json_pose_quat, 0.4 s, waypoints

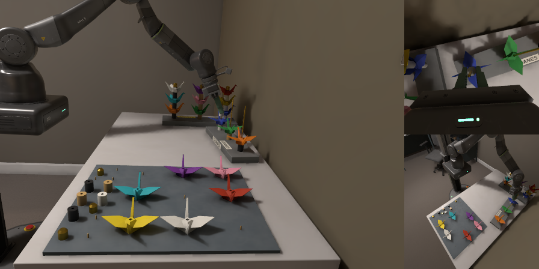R 786 155 115, 42 -4 -91, -10 -100 0, 20. Base. Camera 598 -1026 381, 9 95 -31, 99 -7 7
{"arm": {"position": [0.786, 0.155, 0.115], "rotation": [0.012, 0.975, -0.048, 0.216], "gripper": 0.020}, "base": [0.000, 0.000, 0.000]}

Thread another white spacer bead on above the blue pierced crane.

{"arm": {"position": [0.785, 0.155, 0.102], "rotation": [0.011, 0.975, -0.048, 0.217], "gripper": 0.000}}
